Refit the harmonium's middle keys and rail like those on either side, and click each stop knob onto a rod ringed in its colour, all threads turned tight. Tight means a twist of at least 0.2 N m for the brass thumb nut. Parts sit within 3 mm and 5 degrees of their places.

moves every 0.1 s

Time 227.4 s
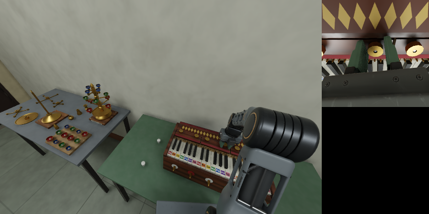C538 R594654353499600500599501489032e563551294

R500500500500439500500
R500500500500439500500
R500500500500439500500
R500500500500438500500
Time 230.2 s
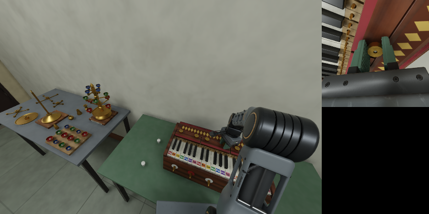C538 R594654353499600499492501600025e563552294

R500498500500529500500
R500498500500522500500
R500498500500521500500
R500498500500520500500
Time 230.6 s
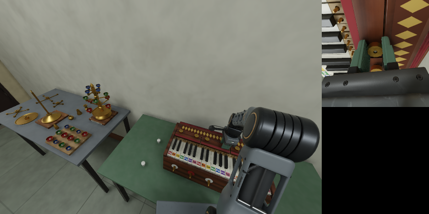C538 R594654353499600500529501596025e563552294

R500498500500523500500
R500498500500536499500
R500498500500551499500
R500498500500559500500
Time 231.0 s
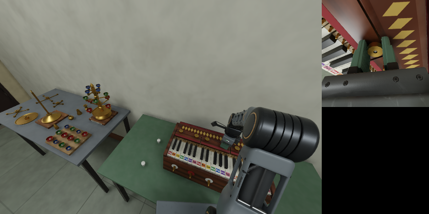C538 R594654353499600499572501569025e563551294

R500498500500559500500
R500498500500545500500
R500498500500530500500
R500498500500522500500
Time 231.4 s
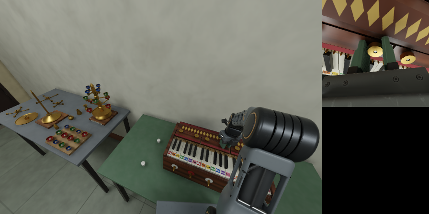C538 R594654353499600499600501509025e563551294

R500498500500520500500
R500498500500520500500
R500498500500523500500
R500498500500536500500
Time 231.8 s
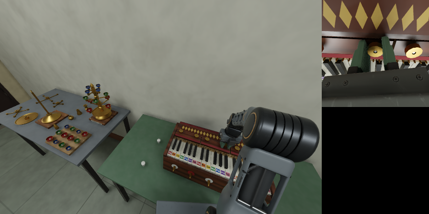C538 R594654353499600499598501479025e563551294

R500498500500551500500
R500498500500559499500
R500498500500558499500
R500499500500545500500
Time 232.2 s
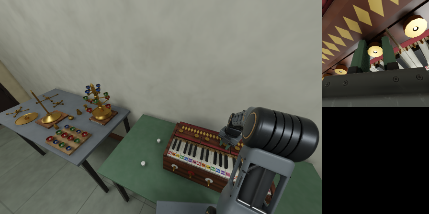C538 R594654353500600499562500422025e563552294

R500499500500530500500
R500499500500522500500
R500499500500520500504
R500499500500520500500
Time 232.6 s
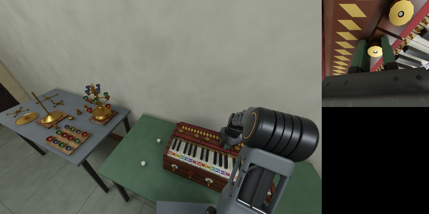C538 R594654353499600499519499402024e563552294

R500499500500523500504
R500500500500497500500
hold
hold
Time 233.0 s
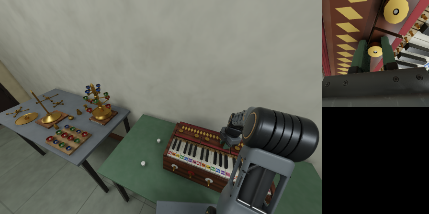C538 R594654353499600499513499401024e563552294

hold
R500500500500500500500
R500500500500501500490
R500500500500507500500
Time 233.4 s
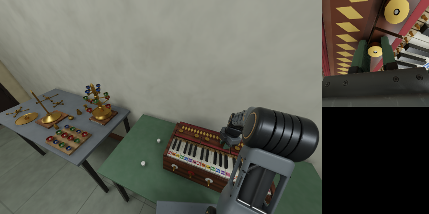C538 R594654353499600499513499401023e563552294

R500500500500514500500
R500500500500513500500
hold
hold
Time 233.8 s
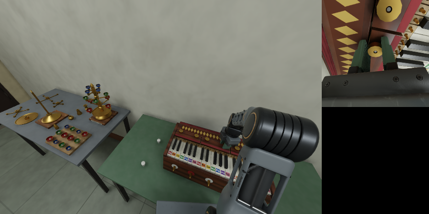C538 R594654353499600499500499400023e563552294

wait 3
R500501500
hold
hold
R500501500500508500500
R500501500500514500500
R500501500500511500500
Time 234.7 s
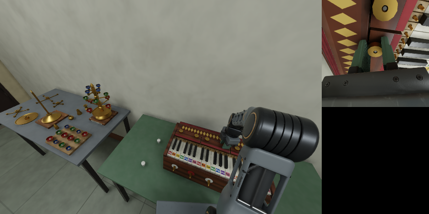C538 R594654353499600499491499400023e563552294

hold
hold
R500501500500502500511
hold
hold
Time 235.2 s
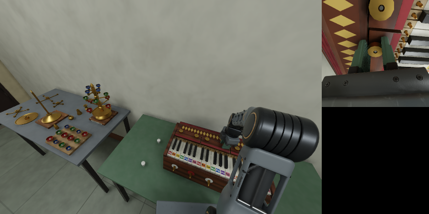C538 R594654353499600499488499401024e563552294

hold
R500500500
hold
hold
hold
